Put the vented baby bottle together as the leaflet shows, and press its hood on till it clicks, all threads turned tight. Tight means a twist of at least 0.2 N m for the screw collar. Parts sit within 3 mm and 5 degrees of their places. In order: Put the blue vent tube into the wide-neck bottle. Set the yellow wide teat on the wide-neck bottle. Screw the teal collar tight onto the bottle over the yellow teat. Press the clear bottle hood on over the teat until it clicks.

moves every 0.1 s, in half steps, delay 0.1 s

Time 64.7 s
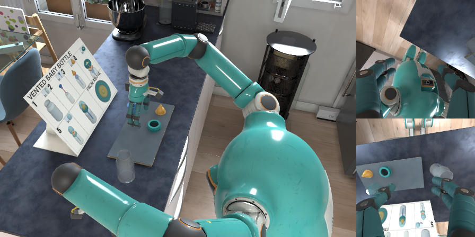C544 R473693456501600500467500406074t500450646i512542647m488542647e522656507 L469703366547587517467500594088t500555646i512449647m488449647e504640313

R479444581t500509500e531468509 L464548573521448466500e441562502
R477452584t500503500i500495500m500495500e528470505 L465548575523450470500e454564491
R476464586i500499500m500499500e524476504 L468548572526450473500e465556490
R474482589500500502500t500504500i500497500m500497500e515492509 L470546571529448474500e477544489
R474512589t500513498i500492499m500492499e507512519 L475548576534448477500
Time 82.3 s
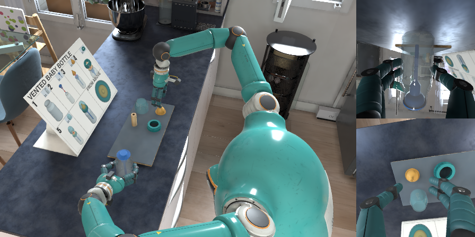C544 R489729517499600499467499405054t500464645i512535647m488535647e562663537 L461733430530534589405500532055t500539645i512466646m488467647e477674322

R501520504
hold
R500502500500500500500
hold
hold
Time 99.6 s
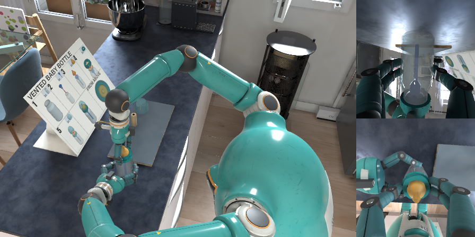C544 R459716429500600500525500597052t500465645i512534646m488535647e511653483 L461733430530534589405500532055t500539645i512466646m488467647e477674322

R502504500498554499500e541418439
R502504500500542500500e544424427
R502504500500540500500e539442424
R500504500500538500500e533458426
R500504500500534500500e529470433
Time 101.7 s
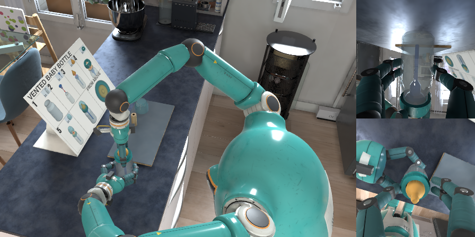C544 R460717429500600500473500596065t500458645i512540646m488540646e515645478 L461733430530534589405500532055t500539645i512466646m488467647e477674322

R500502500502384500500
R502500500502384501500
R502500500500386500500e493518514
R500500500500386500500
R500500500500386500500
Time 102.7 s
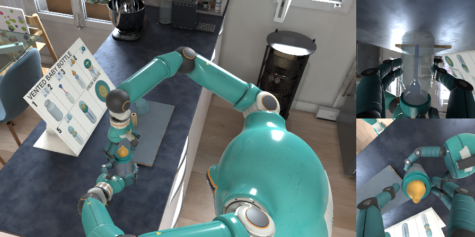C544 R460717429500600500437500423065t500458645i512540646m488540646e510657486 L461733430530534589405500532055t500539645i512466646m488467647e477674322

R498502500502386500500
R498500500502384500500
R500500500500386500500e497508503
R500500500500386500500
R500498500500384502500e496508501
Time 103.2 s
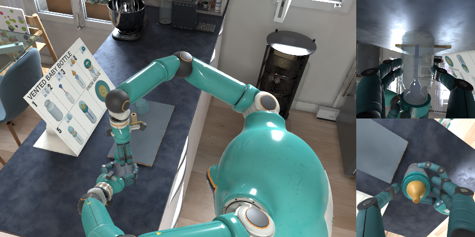C544 R460717430500600500539500408065t500458645i512540646m488540646e508662487 L461733430530534589405500532055t500539645i512466646m488467647e477675322

R498500500502386500500
R498500500502386500500
R500504498500386500500e494516501
R500500498500386500500
R500498500502388501500
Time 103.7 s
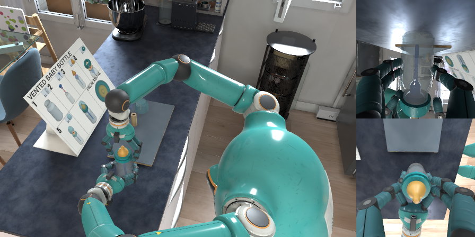C544 R460717429500600500600500492065t500458645i512540646m488540646e507666487 L461733430530534589405500532055t500539645i512466646m488467647e477674322

R500500500502402501500e496510499
R500502500500416500500
R500500498500426500500e489532499
R498500500500456500500
R498500500500486500500e496518499
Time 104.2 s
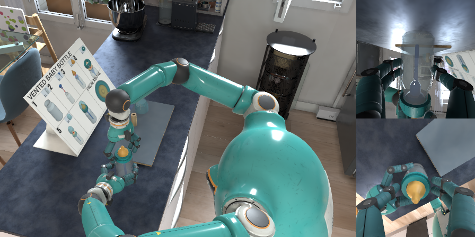C544 R460716429500600500568500573065t500458645i512540646m488540646e505671487 L461733430530534589405500532055t500539645i512466646m488467647e477675322

R500498500
hold
hold
hold
Rt500509500i500492500m500492500
Rt500512500i500488500m500488500
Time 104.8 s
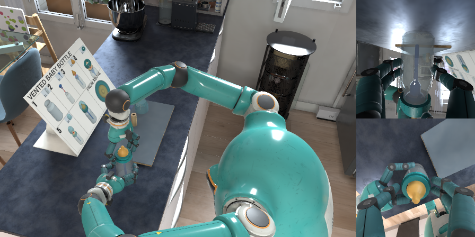C544 R459717429500600500564500577065t500458645i512540646m488540646e505673487 L461733430530534589405500532055t500539645i512466646m488467647e477674322

Rt500508500i500493500m500493500
Rt500504499i500498499m500498499
Rt500512497i500493498m500492498
Rt500520495i500487497m500486497
R500500500500524500500i500486498
R500500500500568500500t500521495i500484497m500483497
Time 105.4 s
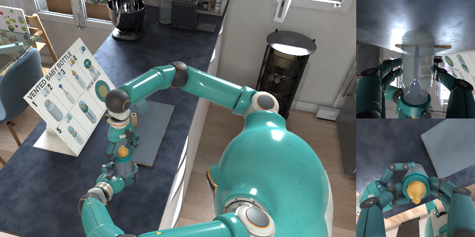C544 R459717429500600500566500575054t500465645i512535646m488535646e505673487 L461733430530534589405500532055t500539645i512466646m488467647e477674322

R500500500500600500500e502490500
R500500500498608500500
R502500500498610500500
R502500500498610500500e504486501
R500500502498610499500
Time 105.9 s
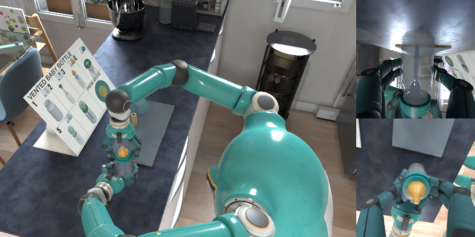C544 R460717429500600500600500491053t500465645i512535646m488535646e505672487 L461733430530534589405500532055t500539645i512466646m488467647e477675322

R500500500498610499500
R500502500500612500500e504490501
R502500500500610500500
R502500500498610500500e504486501
R500500500498610500500
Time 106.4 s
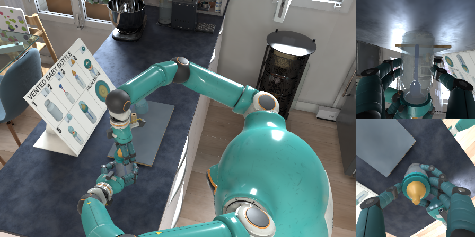C544 R460717430500600500542500409053t500465645i512535646m488535646e506669488 L461733430530534589405500532055t500539645i512466646m488467647e477674322

R500500500498610499500e506484501
R500500498498610499500
R500500498498610500500
R500500498498610500500e506484501
R500500500498610500500
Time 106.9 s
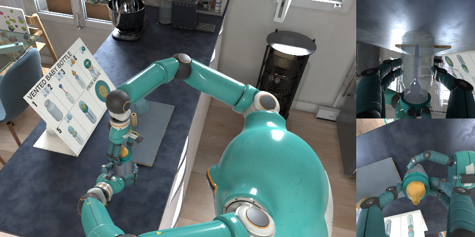C544 R460717429500600500443500418053t500465645i512534646m488535646e507665487 L461733430530534589405500532055t500539645i512466646m488467647e477674322

R500500500498610500500
R498500500498610500500e505482497
R498500500500610500500
R500500498500610500500
R500502498498610500500e510480498
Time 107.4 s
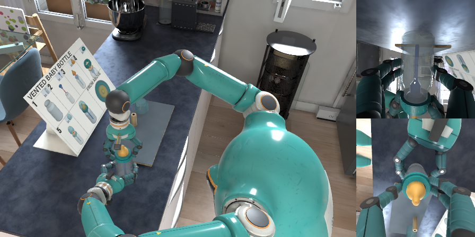C544 R460717429500600500400500508053t500465645i512534646m488535646e509660486 L461733430530534589405500532055t500539645i512466646m488467647e477674322

R498500500499610502500 Lt500468492i500527492m500526492
R498500500500610500500
R500502500500610500500e509482494
R500500500500612500500
R500500502500602500500e511478493
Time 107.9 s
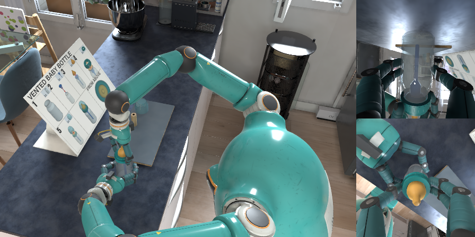C544 R460717429500600500456500590053t500465645i512535646m488535646e511655484 L461733430531534589405500532055t500539645i512466646m488467646e477674322

R500500500500588500500
R500500500500570500500
R500502500500556500500
R500500500500544500500
R502500500500532500500
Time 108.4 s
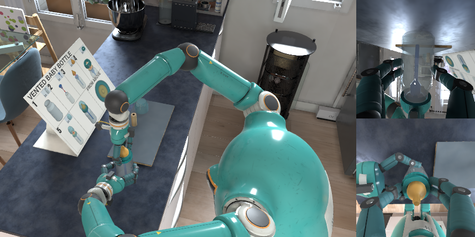C544 R459717429500600500525500597053t500465645i512534646m488535646e512651482 L461733430531534589405500533055t500539645i512466646m488468646e477674322

R500500500500520500500
R500500500500510500500
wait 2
Rt500515497i500488498m500487498
R502498500t500505499i500496499m500496499
Rt500499500i500501500m500501500
R500494500t500498500i500502500m500502500
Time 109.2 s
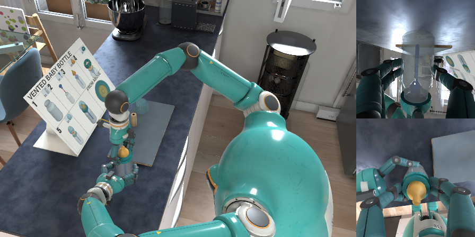C544 R459717429500600500536500593054t500464645i512534646m488535646e513650482 L461733430531534589406500533055t500539645i512467646m488468646e477674323

R500474500t500497500i500503500m500503500e509484494
R501452504500500500500t500497500i500504500m500504500
R503432522500496500500t500491500i500510500m500509500
R503424547500492500500
R506438575500488500500
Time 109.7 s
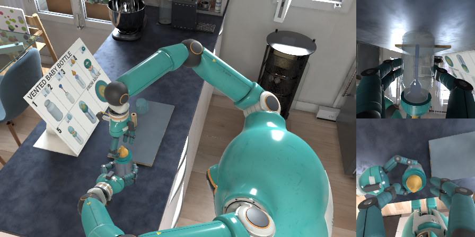C544 R460708431500600500536500593064t500459645i512540646m488540646e515646482 L461733430530534589405500532055t500539645i512467646m488468646e477674322

R509462595500488500500e534488564
R509478605500486500500e535494568
R509488605500486500500
R509500605500488500500
R510508607502488500500
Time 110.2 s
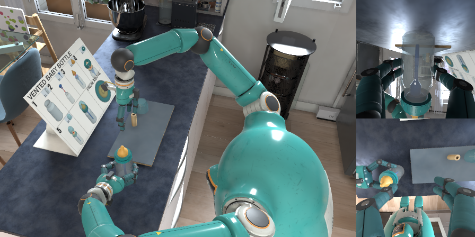C544 R462697456500600500524500597076t500453645i512546646m488546646e524644499 L461733430530534589405500532055t500539645i512467646m488468646e477675322

R510514607502488500500
R509518605500486500500e536516555
R509524603500486500500
R509530603500488500500
R508536601502488500500
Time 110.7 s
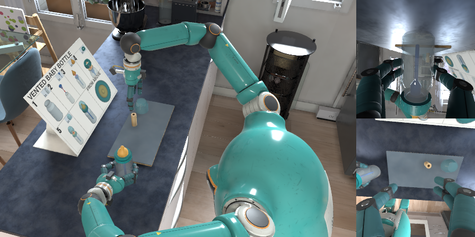C544 R465701486500600500512500599076t500453645i512546646m488546646e534649516 L461733430530534589405500532055t500539645i512467646m488468646e477675322

R507542597502488500500
R506550593500488500500e523526534
R505558587500488500500
R505568571500488500500
R505578554500490500500
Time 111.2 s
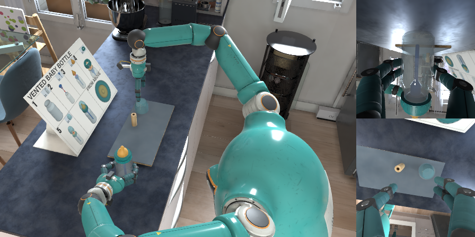C544 R468714512500600499500501600076t500453645i512546646m488546646e542658527 L461733430530534589405500532055t500539645i512467646m488468646e477674322

R504566532502494501500
R501548512
R499524502
R500508500500500500500
hold
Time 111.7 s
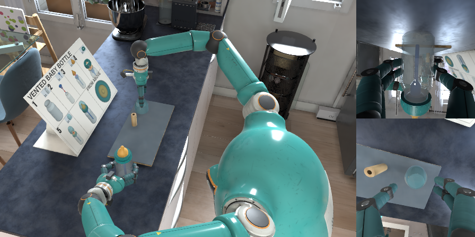C544 R469729521500600500495500600076t500453645i512546646m488546646e543664531 L461733430530534589405500532055t500539645i512467646m488468646e477674322

hold
hold
R498516499
R493534498e491504496
R494544499e489510499
R496542499
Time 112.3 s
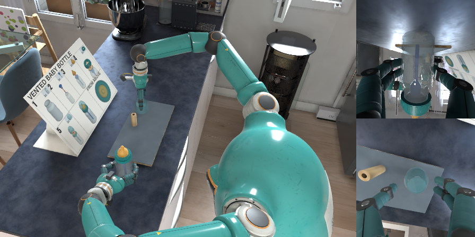C544 R468734520500600500495500600076t500453645i512546646m488546646e542665530 L461733430530534589405500532055t500539645i512467646m488468646e477674322

R500534498
R500524500
R500512502
R500504500
hold
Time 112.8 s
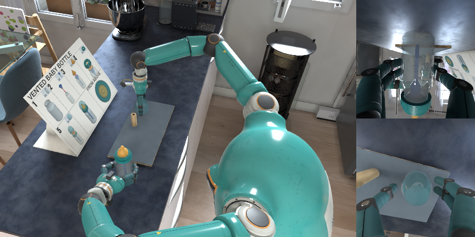C544 R468741520500600500494500600076t500453645i512546646m488546646e541668531 L461733430530534589405500532055t500539645i512467646m488468646e477674322

hold
Rt500505500i500495500m500495500
Rt500512500i500487500m500488500
Rt500512500m500488500
Rt500512500i500488500m500488500
Rt500502500i500499500m500498500
Rt500510498i500494499m500493499
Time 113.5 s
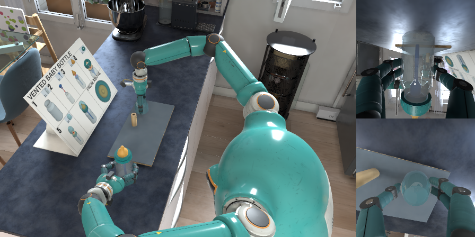C544 R468741520500600500494500600055t500463646i512534646m488536647e541668531 L461733430530534589405500532055t500539645i512467646m488468646e477674322

Rt500519495i500487497m500486497
Rt500524493i500483496m500482496
R500496500t500522494m500482496
R500476498t500524493i500481496m500479495
R501452494t500523494
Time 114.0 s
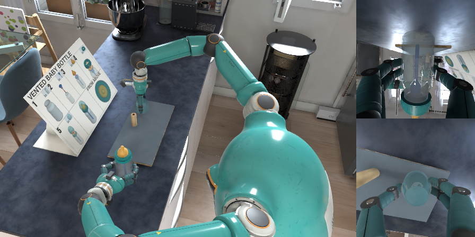C544 R468740520500600500495500600050t500467644i512533646m488534646e541668531 L461733430530534589405500532055t500539645i512467646m488468646e477674322

R498430476
R497420455e495462481
R496420435
R495428423
R492438416
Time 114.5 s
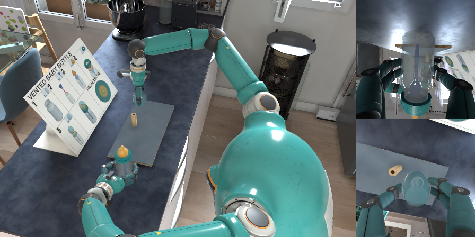C544 R467720509499600500495500600049t500467645i512532646m488534646e541660527 L461733430530534589405500532055t500539645i512467646m488468646e477674322

R493444411
R494448409e471468458
R493452405e470466452
R493458403e469470450
R492460401
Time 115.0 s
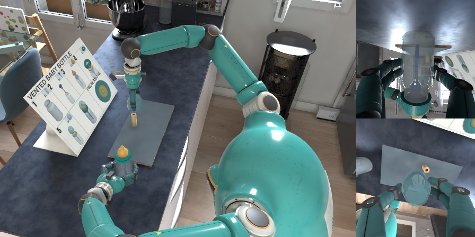C544 R464705484500600500495500600049t500467645i512532646m488534646e533652517 L461733430530534589405500532055t500539645i512467646m488468646e477674322

R492466401
R492468399
R491472397
R493478395e470482429
R491486397e471484423
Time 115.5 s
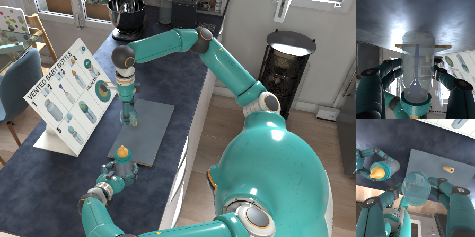C544 R462697455500600500495500600049t500467645i512532646m488534646e524646501 L461733430530534589405500532055t500539645i512467646m488468646e477674322

R491494397e471492423
R493512403e471504431
R494528415e476510444
R496540450e483514471
R498536482e490512494
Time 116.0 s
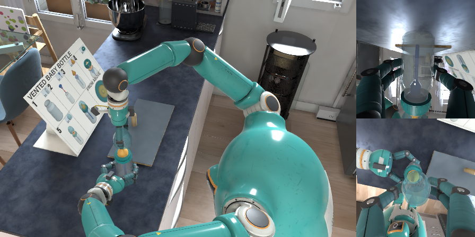C544 R459700430500600500494500600049t500467645i512532646m488534646e516645481 L461733430530534589405500532055t500539645i512467646m488468646e477675322

R500524498e494508501
R500510500
hold
hold
hold
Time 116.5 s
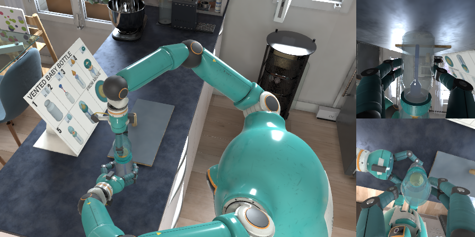C544 R459704429500600500495500600051t500466645i512533646m488534646e514647480 L461733430530534589405500532055t500539645i512467646m488468646e477675322

R499512502
R497522503
R497524503
R498520500
R500518500
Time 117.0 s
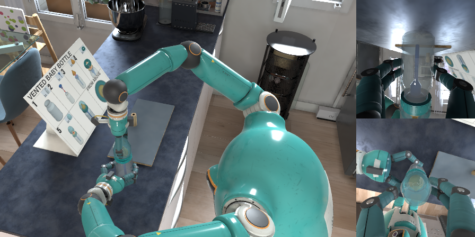C544 R459708429500600500495500600052t500465645i512533646m488535646e514648481 L461733430530534589405500532055t500539645i512467646m488468646e477675322

R500516500
R500516500
R500518500
R500520500
R500524500
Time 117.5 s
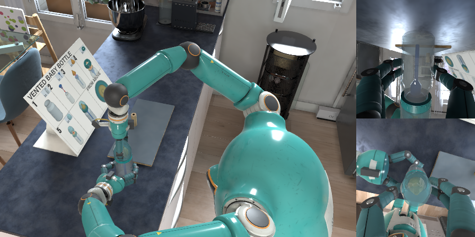C544 R459711429499600500495500600052t500465645i512533646m488535646e513650482 L461733430530534589405500532055t500540645i512467646m488468646e477675322

R500526498
hold
R498514500
R498504500
R498498499
R500494500
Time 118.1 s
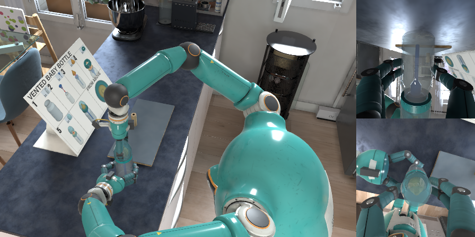C544 R459711429500600500495500600052t500466645i512534646m488535646e513650482 L461733430530534589405500532055t500540645i512467646m488468646e477675322

R500492500
R500494500
hold
hold
R500502500t500513498i500490499m500489499 Lt500483497i500514497m500513497
R500504500t500501500i500499500m500499500 Lt500499500i500501500m500501500
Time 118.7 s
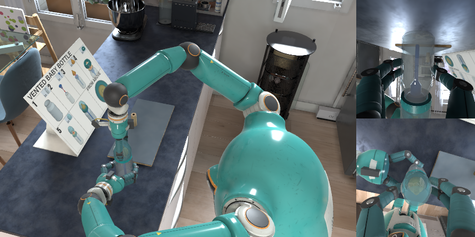C544 R459710429500600500495500600052t500465645i512534646m488535646e513650482 L461732430530534589405500532055t500540645i512467646m488468646e477674322

Rt500499500i500501500m500501500 Lt500501500i500499500m500499500
Rt500497500i500503500m500503500 Lt500502500i500497500m500497500
R500498500t500497500i500504500m500504500 Lt500503500i500497500m500497500
R500490500t500492500i500508500m500508500 Lt500507500i500490500m500489500
R500476500t500487500i500513500m500513500e506486492 Lt500516500i500483500m500481500
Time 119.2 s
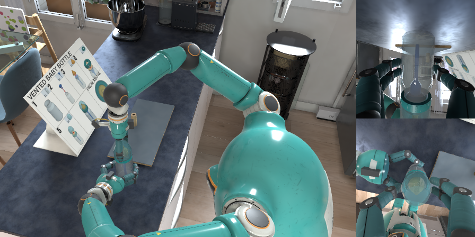C544 R459710429500600500495500600060t500461646i512537646m488539646e513650482 L461733430530534589405500532062t500543645i512463646m488464646e477675322

R500460502m500510500 L499500496t500514500i500482500m500481500
R503432505 L495496479t500508500
R506414515 L488492458i500494500
R512412530 L480484435
R515422544e527470516 L474474420e525478461
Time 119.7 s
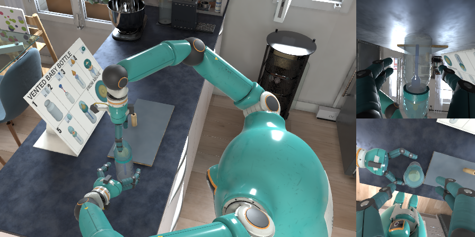C544 R460694432500600500494500600083t500449646i512549646m488550646e516645480 L459731423530534589405500532095t500557646i512445646m488445647e479674319

R514444542e526476520 L474462420e528470464
R512466532e516484515 L479456431
R504484517 L483462447
L487474464
L494486483
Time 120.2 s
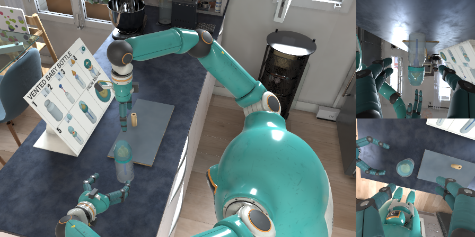C544 R462682440500600500495500600083t500449646i512549646m488550646e521639485 L453721405530534589405500532095t500557646i512444646m488444647e486668309

hold
hold
hold
L500500500
hold
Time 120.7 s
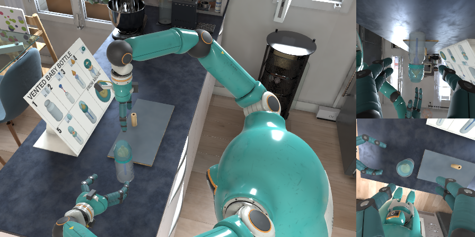C544 R462682440500600500495500600083t500449646i512549646m488550646e521639484 L452720404530534589405500532095t500557646i512444646m488444647e486668308

hold
hold
hold
hold
hold
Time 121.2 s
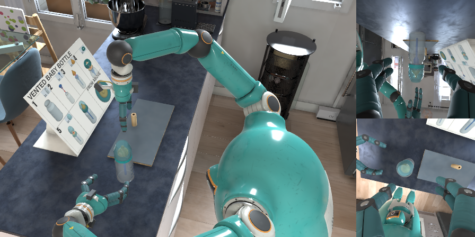C544 R462682440500600500495500600083t500449646i512549646m488550646e521639484 L452720404530534589405500532095t500557646i512444646m488444647e486668308

done
